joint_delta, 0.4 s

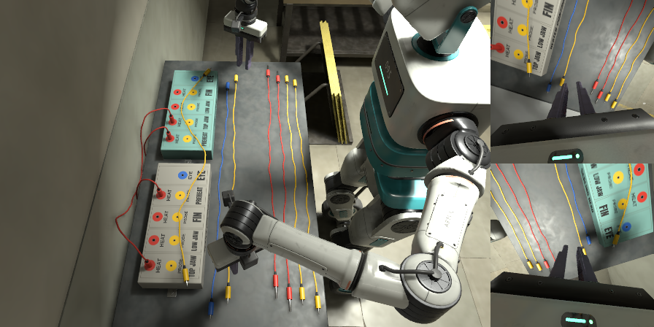R joints 113 52 -118 94 -76 77 -26, 497 -300 132, 3 4 -100, 89 -45 1, 22. L joints 106 63 -108 90 -82 85 -37, 487 395 133, 2 -2 -100, -88 -48 -1, 22. Torso joints 386. Base. Camera 474 661 971, 1 -55 -83, -100 -3 1

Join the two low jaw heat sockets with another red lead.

R516527447592404578460500 L501494463637407570539500 B500500500
